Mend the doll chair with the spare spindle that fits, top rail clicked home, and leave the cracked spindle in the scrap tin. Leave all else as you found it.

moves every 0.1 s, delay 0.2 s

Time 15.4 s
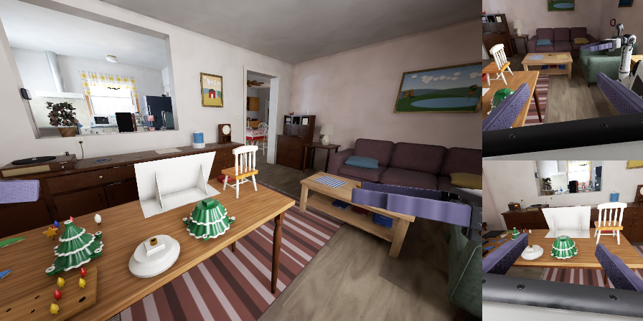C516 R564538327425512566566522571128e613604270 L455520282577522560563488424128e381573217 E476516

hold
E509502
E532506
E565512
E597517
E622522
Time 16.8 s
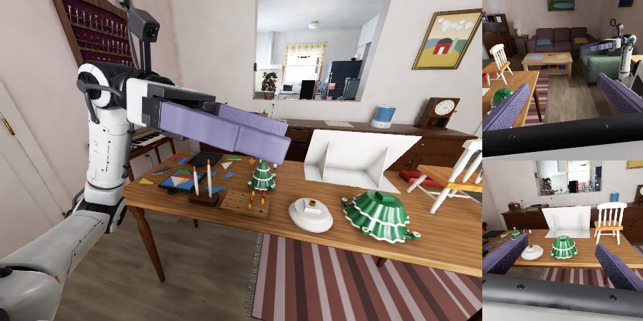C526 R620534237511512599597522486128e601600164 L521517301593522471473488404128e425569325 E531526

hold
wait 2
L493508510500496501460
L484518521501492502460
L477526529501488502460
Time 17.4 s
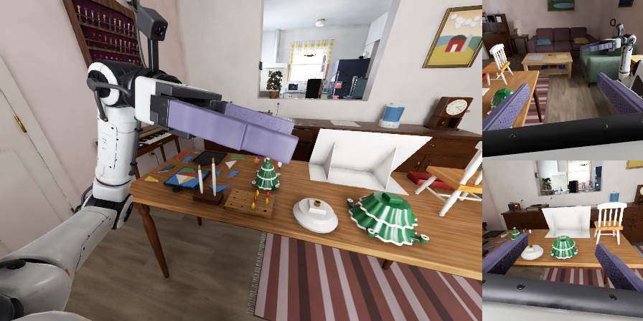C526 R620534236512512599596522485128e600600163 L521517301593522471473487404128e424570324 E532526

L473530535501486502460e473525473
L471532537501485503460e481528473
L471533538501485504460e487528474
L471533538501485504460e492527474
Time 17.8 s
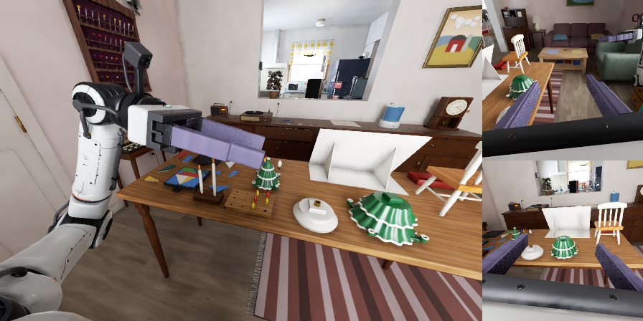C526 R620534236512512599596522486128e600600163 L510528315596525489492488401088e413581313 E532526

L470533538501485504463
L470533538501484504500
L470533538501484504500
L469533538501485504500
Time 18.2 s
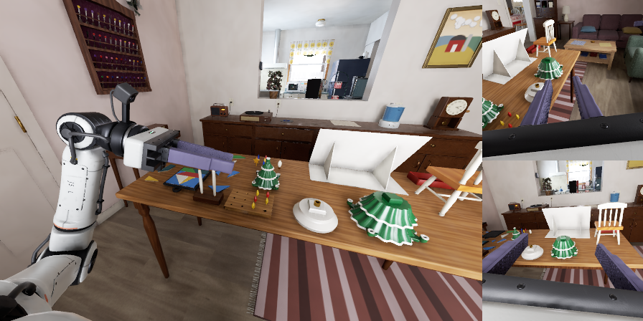C526 R620534236512512599596522486128e600600163 L497543331595529512515490402034e410593301 E532526

L469532538501484503500
L469532538501484503500
L469532538501484504500
L468533538501484504500
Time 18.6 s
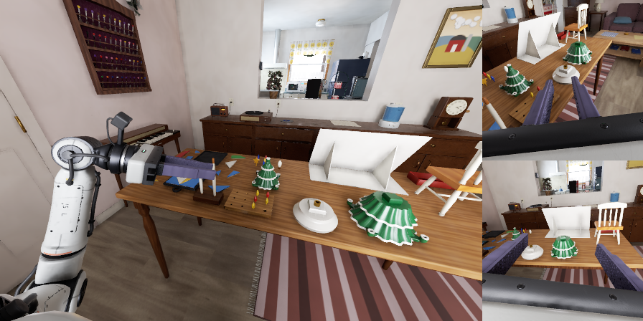C526 R620534236512512599596522486128e600600163 L483557348588533534539492408034e411602290 E532526

L468532537501485503500
L468532537501485503500e507512484
L468532537501484504500e508511486
L468532536501484503500e507509487
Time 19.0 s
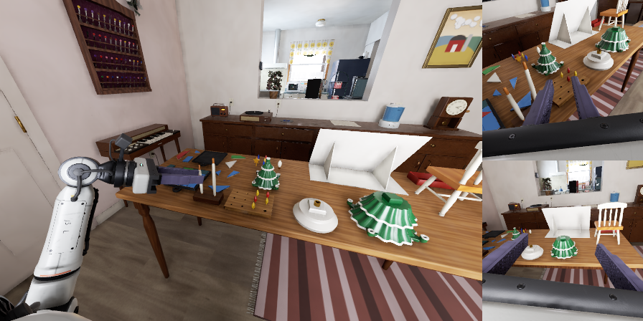C526 R620534236512512599596522485128e600600163 L469572364576536553559496419034e413607282 E532526

L469530534501485503500e507508489
L475524528501488503500
L483517519501491502500
L491509510
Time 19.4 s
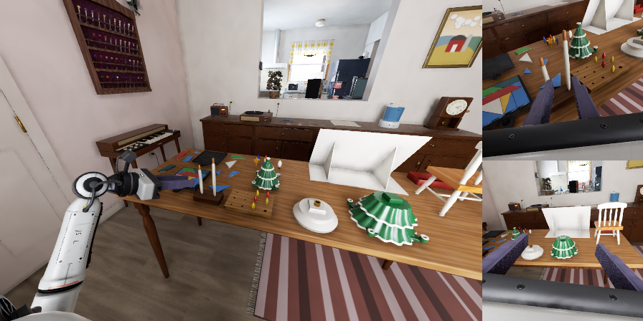C526 R620534236512512599596522485128e600600163 L455585380561539569575500434034e416610277 E532526

hold
hold
hold
hold
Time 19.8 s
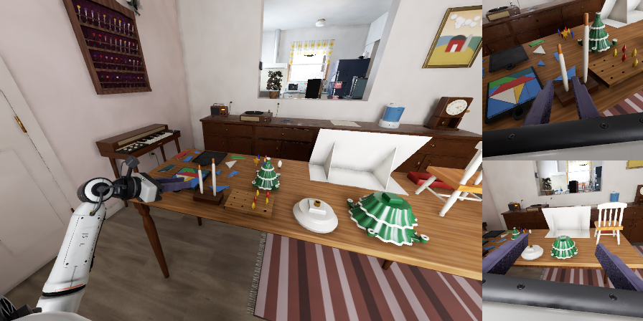C526 R620534236512512599596522485128e600600163 L452589383556539573579501438034e416611277 E532526

L506505505
L511511511499500500500
L512514514
L513513515
L513511515
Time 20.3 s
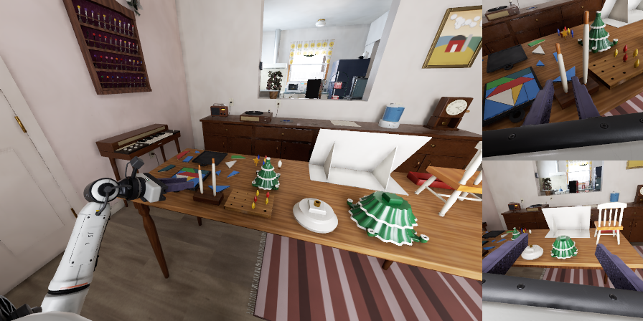C526 R620534236512512599596522485128e600600163 L455592387556540573579501438034e418611278 E532526

L512509514
L510507512
L508506510
L504503506
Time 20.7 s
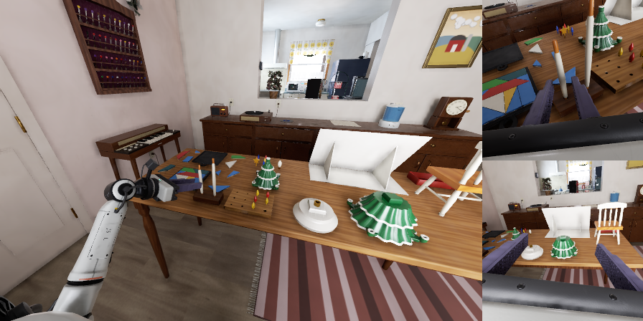C526 R620534236512512599596522485128e600600163 L460597393556540573579501438034e421611282 E532526

hold
hold
L500500500500499499465
hold
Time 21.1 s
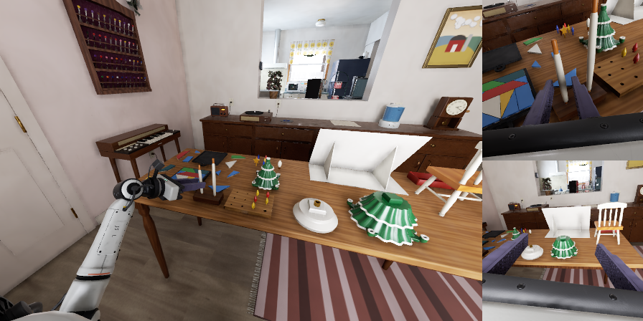C526 R620534236512512599596522485128e600600163 L462598395556539573579501438034e421611283 E532526

L500500500500500500500
hold
hold
hold
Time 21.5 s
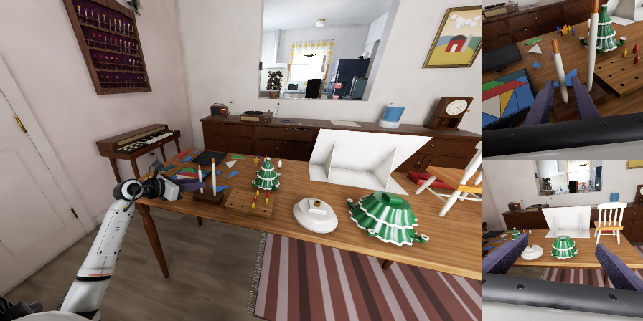C526 R620534236512512599596522485128e600600163 L462598395556539573579500439016e421612283 E532526

hold
hold
L500488500e501497508
L499476499
L492471488500501500500
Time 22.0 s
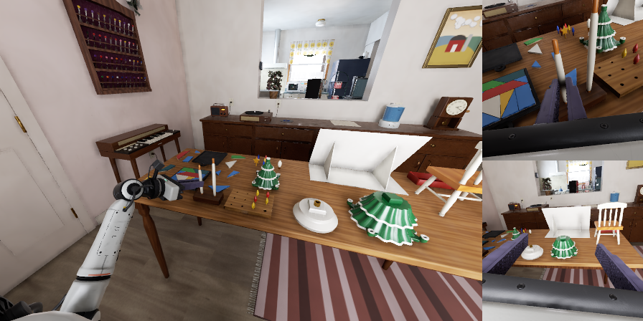C526 R620534236512512599596522485128e600600163 L462596395556539573579500439012e422611284 E532526

L487472478501503500500
L495473478503508501500
L507475483505514503500
L515477488506517503500
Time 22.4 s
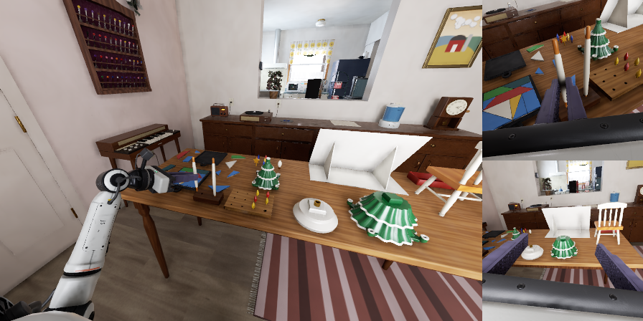C526 R620534236512512599596522485128e600600163 L459583388560538571576502435012e416608285 E532526

L518479491506518502500e496488518
L518480492506517503500e498488519
L518480492507517503500
L517480491507517503500
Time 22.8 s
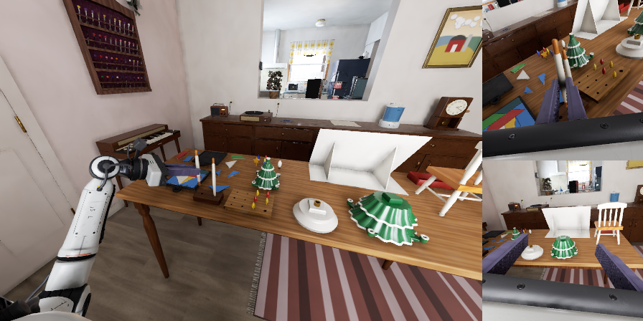C526 R620534236512512599596522485128e600600163 L466574383575536556556512418012e413602292 E532526

L517480491506517502500
L517480490506517503500
L517481489507517504500
L516482488508516504500
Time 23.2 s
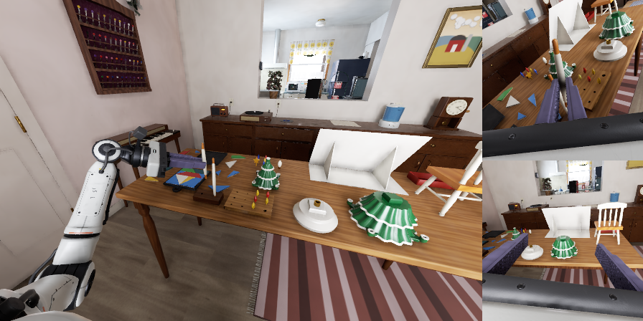C526 R620534236512512599596522485128e600600163 L474565379586535538532523408012e412595301 E532526

L516483488508516504500
L516484487508516505500
L515484486508515506500
L515484486508514506500e506481518
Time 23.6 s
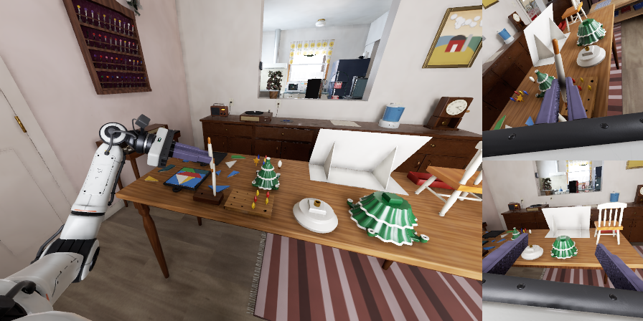C526 R620534236512512599596522485128e600600163 L481557374590538520506536407012e411586309 E532526

L515485486508514506500
L515487485509514506500
L514487484510514507500
L513488483510514508500e501475512
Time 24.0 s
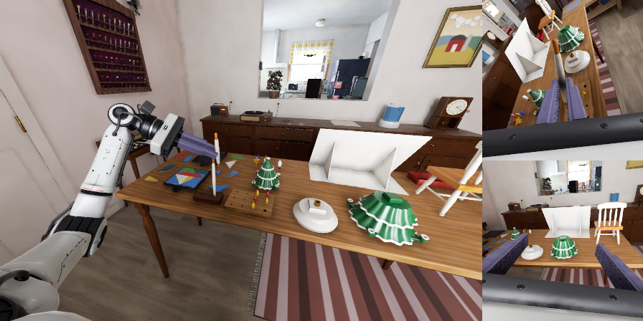C526 R620534236512512598596522485128e600600163 L488550367589545506482547414012e414577316 E532526

L513489483510513508500e499474510
L513490483510513507500e500475509
L513491483510512508500e501474509
L512493482510511509500e501477507
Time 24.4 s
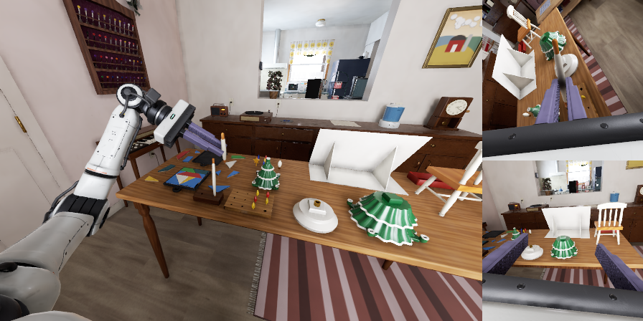C526 R620534236512512599596522485128e600600163 L494546360583556496459556428012e414566321 E532526

L512496481511511509500e504479507
L513499480511511509500e504480506
L513502479510511510500e505479506
L512504478511510511500e508484506
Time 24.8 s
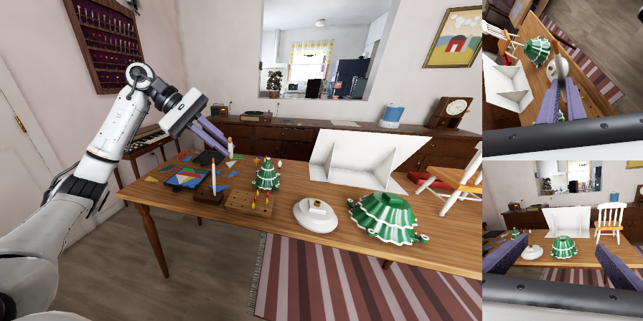C526 R620534236512512598596522485128e600600163 L499544352572569493439558446012e416556324 E532526

L512505478511509511500e507483505
L513508477511508511500e505479504
L512509477510508511500e508480505
L512510477510508512500e510481504
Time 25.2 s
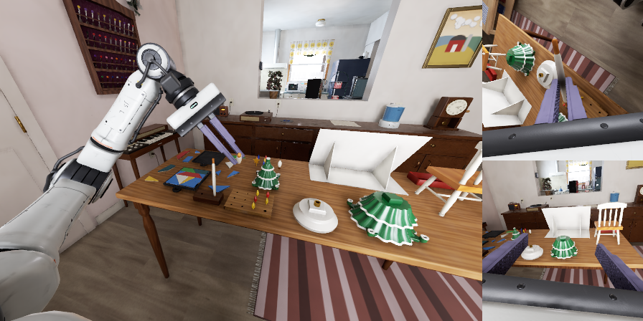C526 R620534236512512598596522485128e600600163 L505546342558581496423553466012e419547327 E532526

L512512477511508512500e514480505
L512513476511508512500e516481505
L512514475511507513500e519478505
L511515475511506513500e521473503
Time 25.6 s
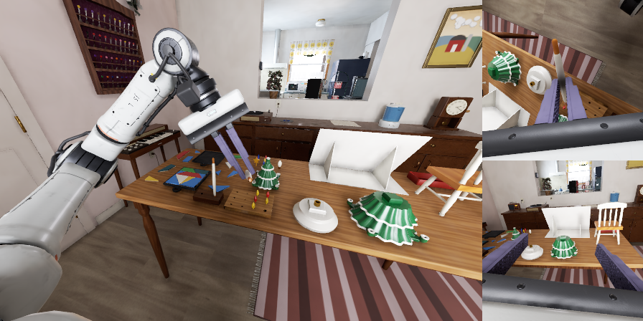C526 R620534236512512598596522485128e600600163 L510552331542591504411542484012e425539329 E532526

L511515475511506513500e523472502
L512516476511506512500e527471500
L512517475511506512500e530469498
L512517475511506513500e535466495
